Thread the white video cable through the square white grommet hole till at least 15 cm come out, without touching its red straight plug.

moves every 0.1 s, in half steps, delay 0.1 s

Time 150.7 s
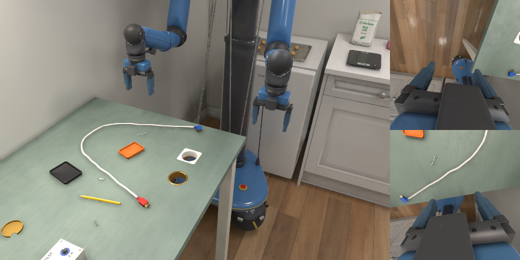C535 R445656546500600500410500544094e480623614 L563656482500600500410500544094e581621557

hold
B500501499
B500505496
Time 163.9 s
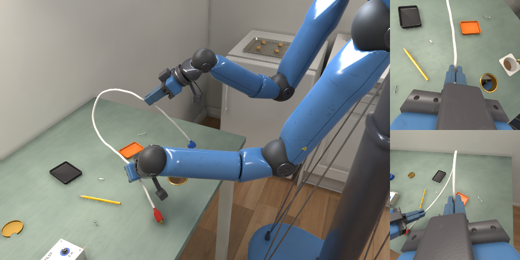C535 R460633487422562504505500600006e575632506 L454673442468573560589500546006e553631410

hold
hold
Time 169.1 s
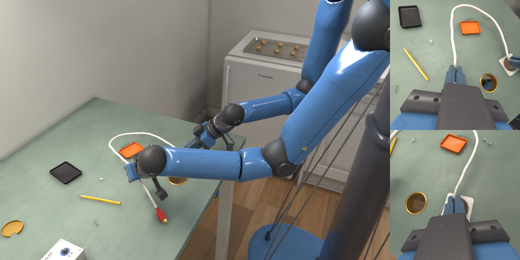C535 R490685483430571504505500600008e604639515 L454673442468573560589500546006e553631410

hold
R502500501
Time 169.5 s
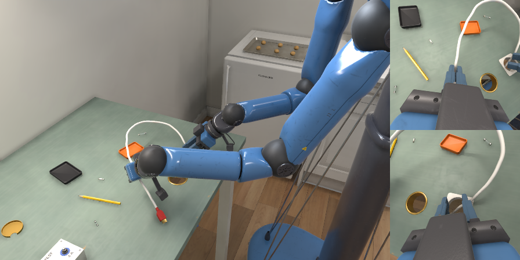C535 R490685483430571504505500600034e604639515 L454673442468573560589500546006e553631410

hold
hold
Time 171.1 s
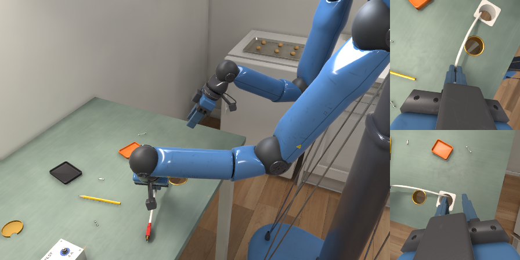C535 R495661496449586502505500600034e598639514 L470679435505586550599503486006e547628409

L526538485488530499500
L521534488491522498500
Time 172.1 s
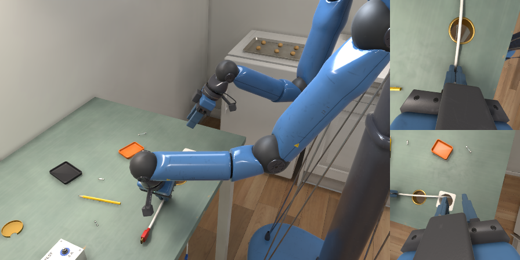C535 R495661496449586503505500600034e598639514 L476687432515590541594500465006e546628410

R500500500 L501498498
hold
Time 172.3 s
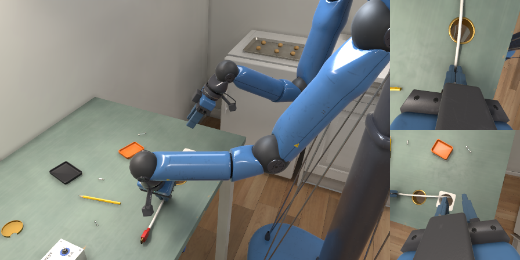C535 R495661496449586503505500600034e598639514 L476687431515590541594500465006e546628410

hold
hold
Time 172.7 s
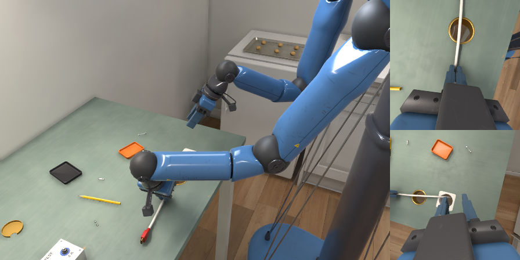C535 R495661496449586503505500600034e598639514 L476687431515590541594500465006e547628410

hold
R500500500
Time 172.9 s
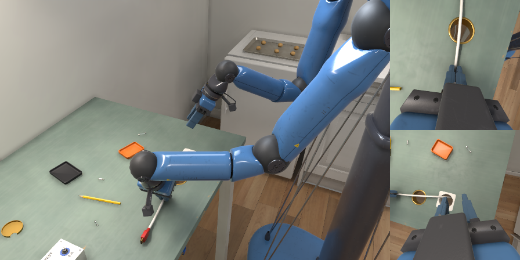C535 R495661496449586503505500600034e598639514 L476687431515590541594500465006e547628410

hold
hold
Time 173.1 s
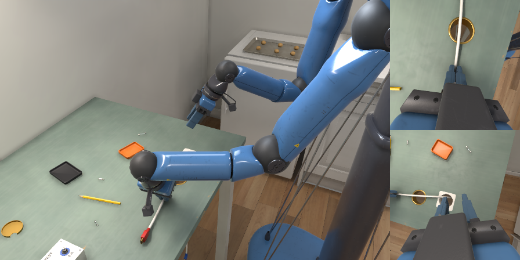C535 R495662496449586503505500600034e598639514 L476687431515590541594500465006e547628410

hold
hold
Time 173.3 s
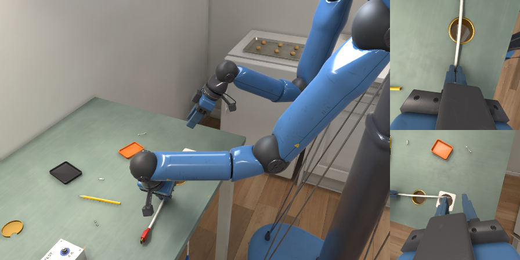C535 R495662496449586503505500600034e598639514 L476687431515590541594500465006e547628410

hold
hold
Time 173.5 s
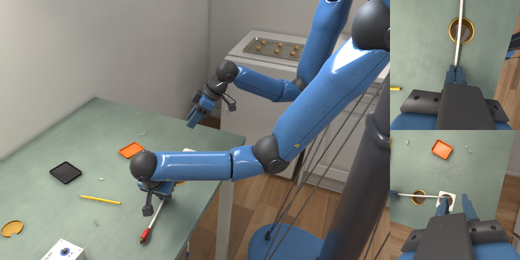C535 R495662496449586503505500600034e598639514 L476687431515590541594500465006e547628410

hold
hold
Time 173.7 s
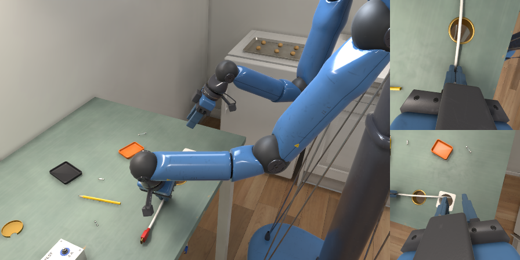C535 R495662496449586503505500600034e598639514 L476687431515590541594500465006e547628410

hold
hold
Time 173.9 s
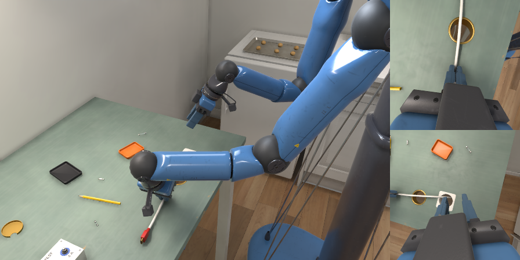C535 R495662496449586503505500600034e598639514 L476687431515590541594500465006e547628410

hold
hold
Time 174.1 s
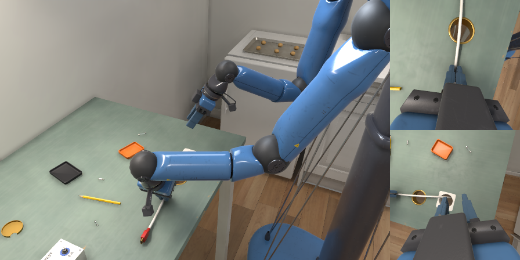C535 R495662496449586503505500600034e598639514 L476687431515590541594500465006e547628410

hold
hold
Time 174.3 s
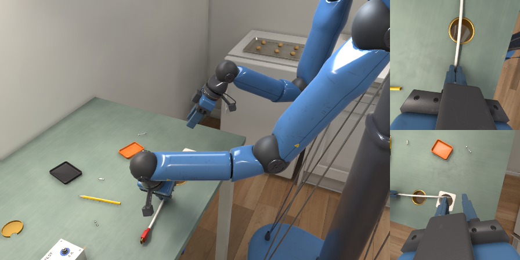C535 R495662496449586503505500600034e598639514 L476687431515590541594500465006e547628410

hold
hold
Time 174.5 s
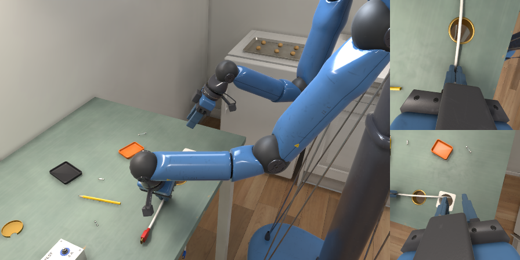C535 R495662496449586503505500600034e598639514 L476687431515590541594500465006e547628410

hold
hold
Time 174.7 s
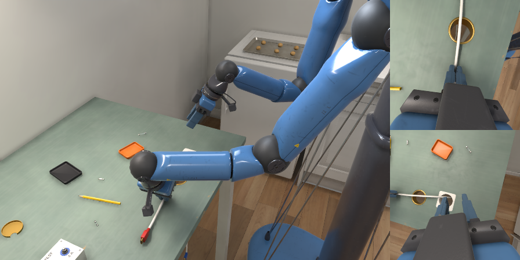C535 R495662496449586503505500600034e598639514 L476687431515590541594500465006e547628410

hold
hold
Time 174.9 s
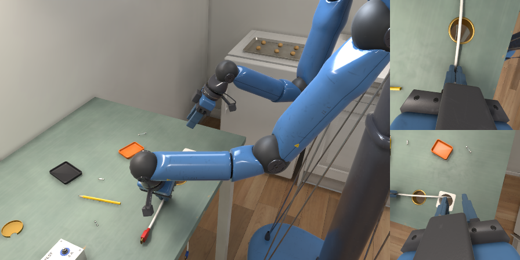C535 R495662496449586503505500600034e598639514 L476687431515590541594500465006e547628410

hold
hold
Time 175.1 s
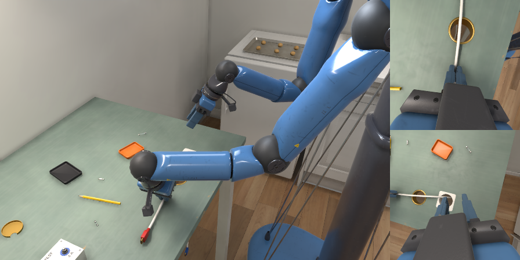C535 R495662496449586503505500600034e598639514 L476687431515590541594500465006e547628410

hold
hold
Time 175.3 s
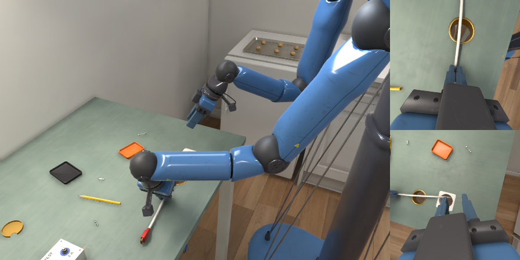C535 R495662496449586503505500600034e598639514 L476687431515590541594500465006e547628410

hold
hold
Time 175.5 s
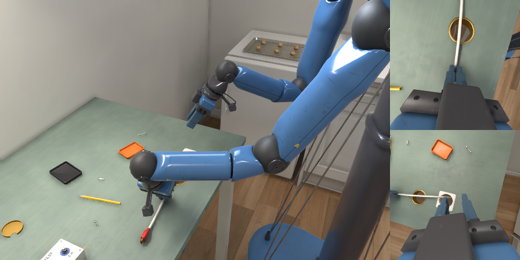C535 R495662496449586503505500600034e598639514 L476687431515590541594500465006e547628410

hold
hold
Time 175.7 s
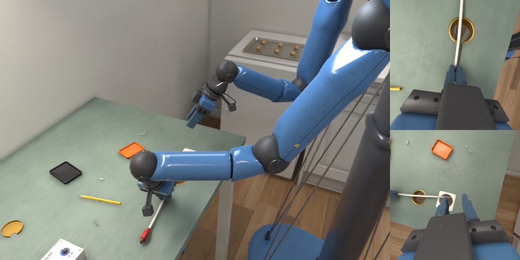C535 R495662496449586503505500600034e598639514 L476687431515590541594500465006e547628410

hold
hold
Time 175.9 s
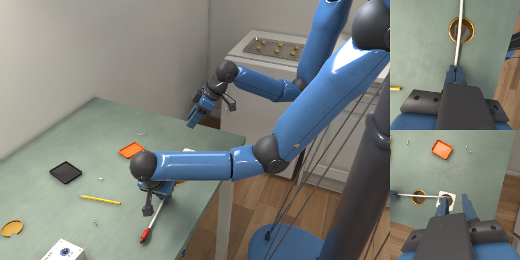C535 R495662496449586503505500600034e598639514 L476687431515590541594500465006e547628410

hold
hold
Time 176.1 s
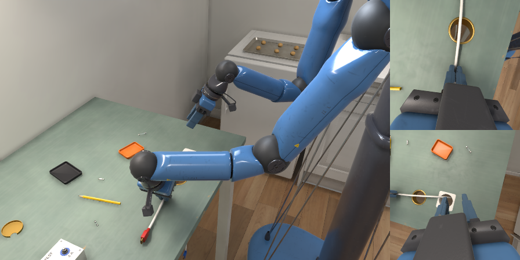C535 R495662496449586503505500600034e598639514 L476687431515590541594500465006e547628410

hold
hold
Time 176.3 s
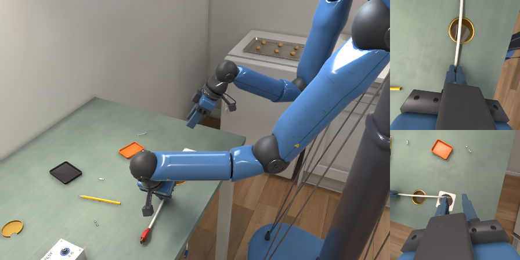C535 R495662496449586503505500600034e598639514 L476687431515590541594500465006e547628410

hold
hold
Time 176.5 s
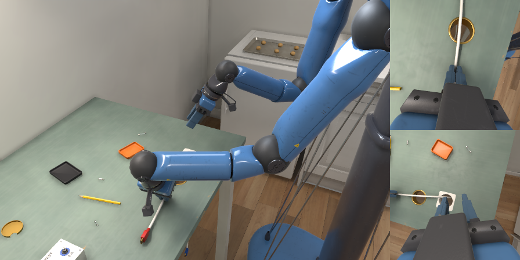C535 R495662496449586503505500600034e598639514 L476687431515590541594500465006e547628410

hold
hold
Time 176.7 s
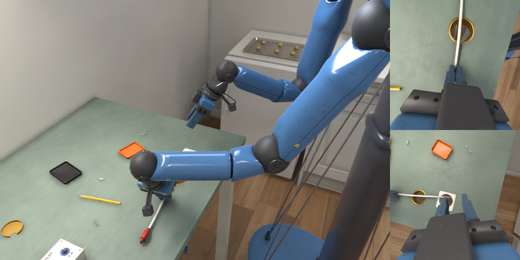C535 R495662496449586503505500600034e598639514 L476687431515590541594500465006e547628410

hold
hold
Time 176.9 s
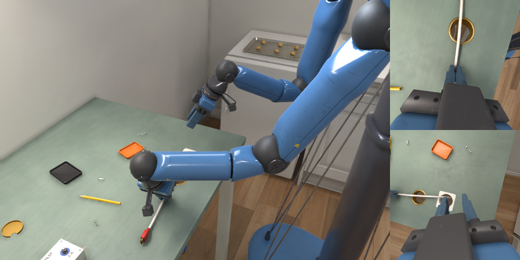C535 R495662496449586503505500600034e598639514 L476687431515590541594500465006e547628410

hold
hold
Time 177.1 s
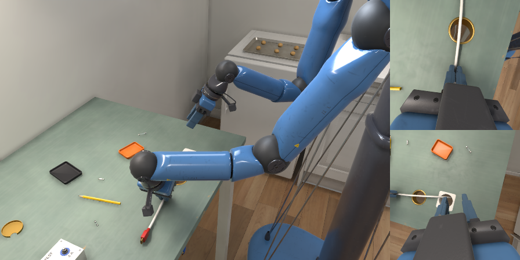C535 R495662496449586503505500600034e598639514 L476687431515590541594500465006e547628410

hold
hold
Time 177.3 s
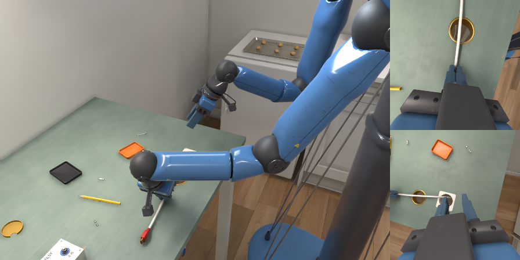C535 R495662496449586503505500600034e598639514 L476687431515590541594500465006e547628410

hold
hold
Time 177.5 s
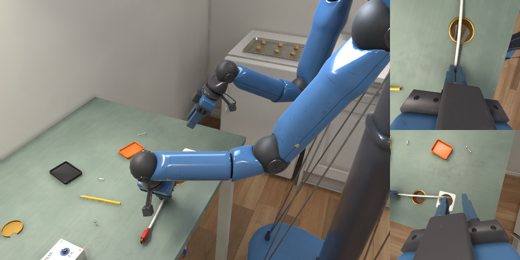C535 R495662496449586503505500600034e598639514 L476687431515590541594500465006e547628410

hold
hold
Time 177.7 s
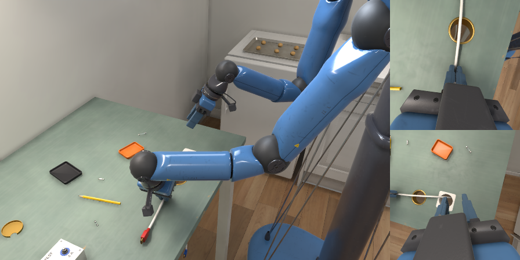C535 R495662496449586503505500600034e598639514 L476687431515590541594500465006e547628410

hold
hold
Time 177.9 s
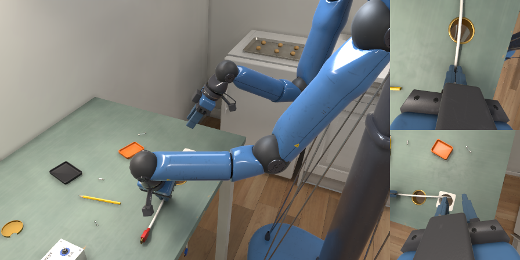C535 R495662496449586503505500600034e598639514 L476687431515590541594500465006e547628410

hold
L500500500500500500528
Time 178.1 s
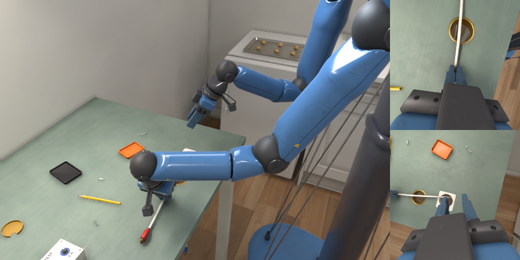C535 R495662496449586503505500600034e598639514 L476687431515590541594500465006e547628410

hold
hold
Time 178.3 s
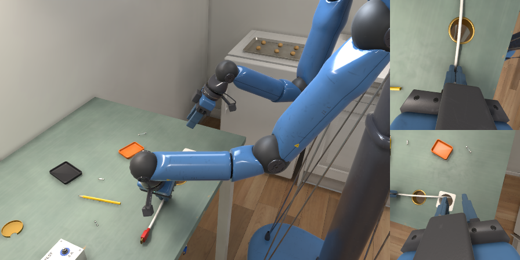C535 R495662496449586503505500600034e598639514 L476687431515590541594500465006e547628410

hold
hold
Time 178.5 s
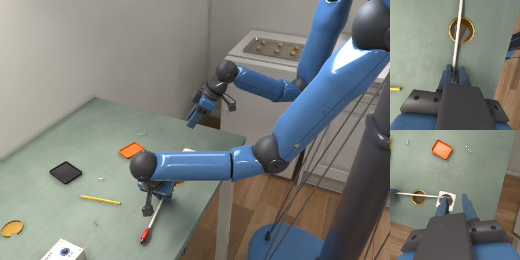C535 R495662496449586503505500600034e598639514 L476687431515590541594500465027e547628410

hold
hold
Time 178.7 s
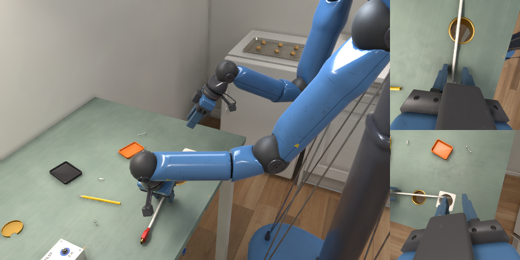C535 R495662496449586503505500600034e598639514 L476687431515590541594500465034e547628410

hold
hold
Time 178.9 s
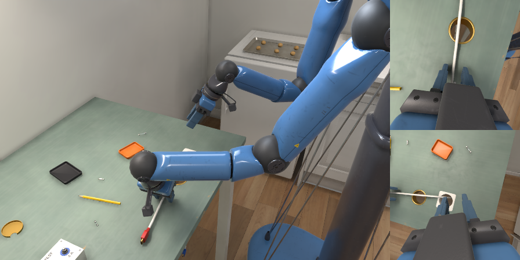C535 R495662496449586503505500600034e598639514 L476687431515590541594500465034e547628410

hold
L500490500497500500500
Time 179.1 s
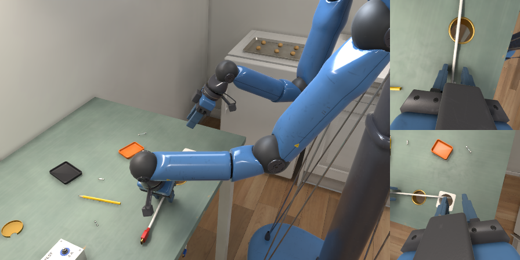C535 R495662496449586503505500600034e598639514 L476687431515590541594500465034e547628410

L498474499494500505500
L498456496487498510500
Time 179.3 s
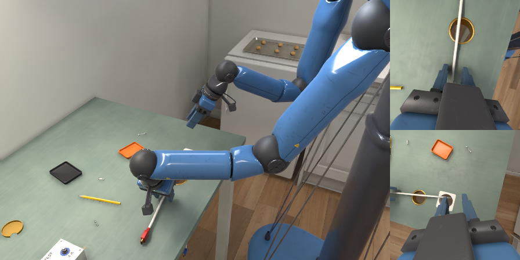C535 R495662496449586503505500600034e598639514 L475685431514591540594500465034e547628410

L498438496482496514500
R500498500 L498426496480498517500
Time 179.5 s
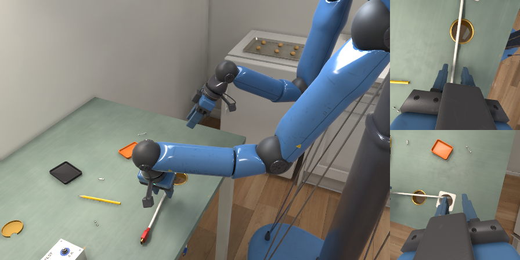C535 R495662496449586503505500600034e598639514 L475680431509593535594503466034e549629411

L495426496480498517500
L495436496482498514500
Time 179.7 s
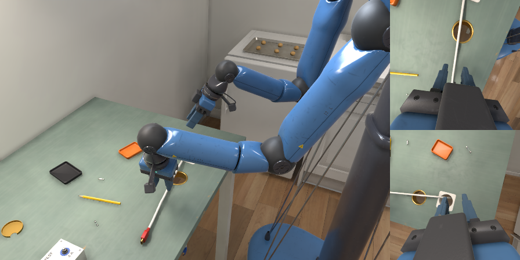C535 R495661496449586503505500600034e597639514 L475671430502596527594507467034e551630412

R500500500 L497454498486498509500
L498474499492500507500
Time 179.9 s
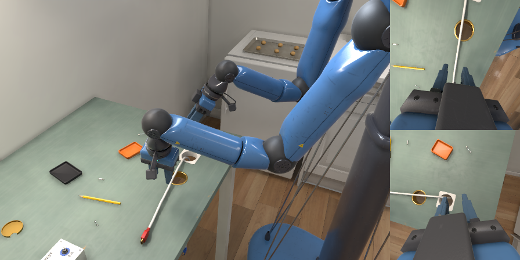C535 R495661496449586503505500600034e597639514 L474665430497598521594510467034e552631413

hold
L500498500500500500500
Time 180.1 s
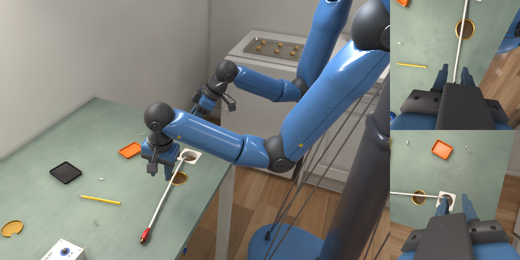C535 R495662496449586503505500600034e597639514 L474663430495598518594511467034e552631414

hold
hold
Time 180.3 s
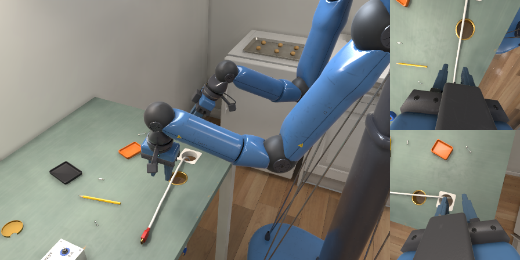C535 R495661496449586503505500600034e597639514 L474663430495598518594511467034e552631414

hold
hold
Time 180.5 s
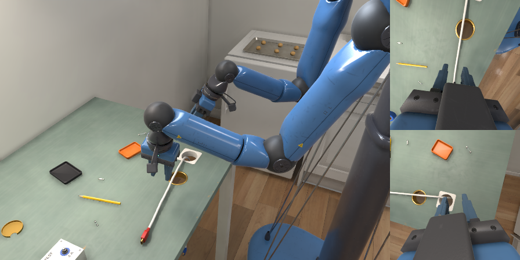C535 R495661496449586503505500600034e597639514 L474663430495598519594511467034e552631414

hold
hold
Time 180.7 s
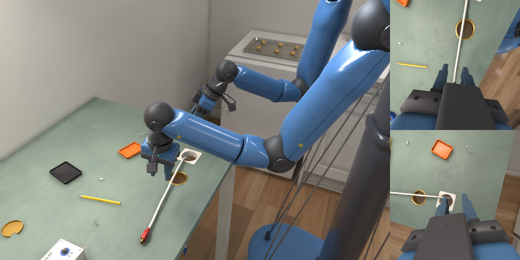C535 R495662496449586503505500600034e597639514 L474663430495598519594511467034e552631414

hold
hold
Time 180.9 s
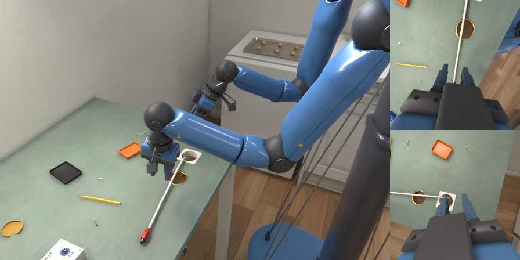C535 R495662496449586503505500600034e597639514 L474663430495598519594511467034e552631414

done
